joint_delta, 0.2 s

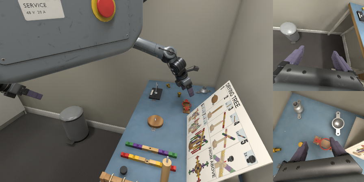R joints 56 15 133 105 31 -38 105, 8 -643 107, -21 -41 -89, -90 44 0, 73. L joints 36 33 -48 84 -61 -11 -138, 508 84 180, 13 -62 -77, -94 -33 11, 94. Torso joints 681. Camera -340 95 587, 64 -56 -53, -67 -74 -3

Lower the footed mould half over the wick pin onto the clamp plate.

R472544514462518534552500 L500500500499501500499500
